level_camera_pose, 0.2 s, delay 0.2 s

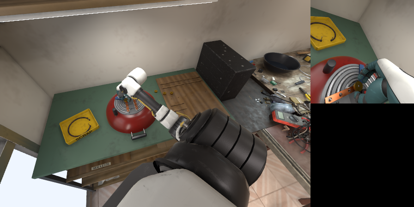R -179 584 510, 1 100 0, -85 1 52, 28, tips 15 25 124, 24 68 125, 6 68 125, -10 40 63, -22 39 57. Base. Head -51 51. Camera 732, 0 78 63, 100 0 0
R455646377501600500415501552028t500500500i500500500m500500500r500500500l500500500 B500500500 E500500

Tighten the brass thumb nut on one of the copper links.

R455647377501600500405500469028r500500503l501500502
